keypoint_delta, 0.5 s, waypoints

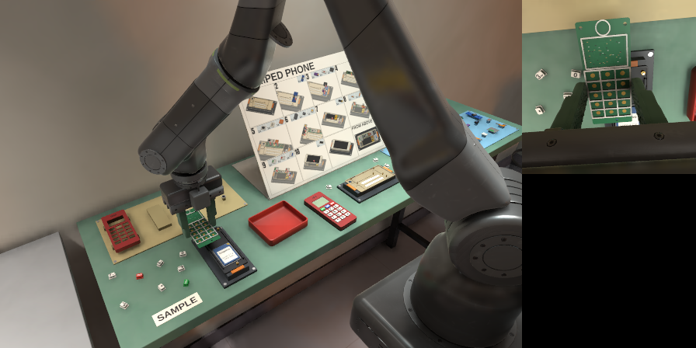R -149 531 562, 0 100 0, 84 0 55, 48. Base. Camera 594, -2 58 81, 100 4 0

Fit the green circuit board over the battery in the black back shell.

R552518462505500502497500497
